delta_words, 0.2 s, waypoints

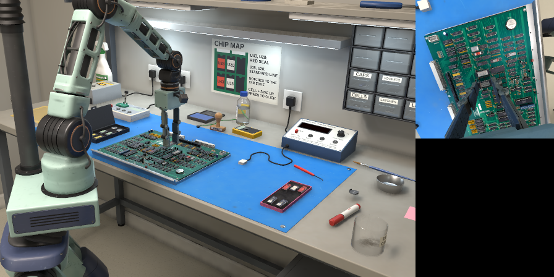R -122 553 1460, 0 100 1, -60 1 -80, 36. Base. Camera 617, 0 35 94, 100 -1 0

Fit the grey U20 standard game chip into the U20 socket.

R down 4 tipaway 0 close 6 B500500500
